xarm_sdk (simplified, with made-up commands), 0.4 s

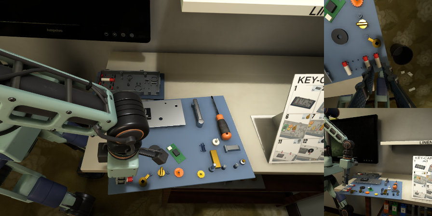R 383 -83 77, -16 -4 -99, 27 -96 -1, 23. Base. Camera 506 -229 613, -7 59 -81, 99 16 3
arm.set_servo_cartesian([383.1, -83.4, 77.3, -179.5, 9.6, 16.0])
arm.set_gripper_position(142)
base.move(0.0, 0.0, 0.0)

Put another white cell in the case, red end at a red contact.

arm.set_servo_cartesian([384.2, -84.2, 74.3, -179.9, 9.6, 15.8])
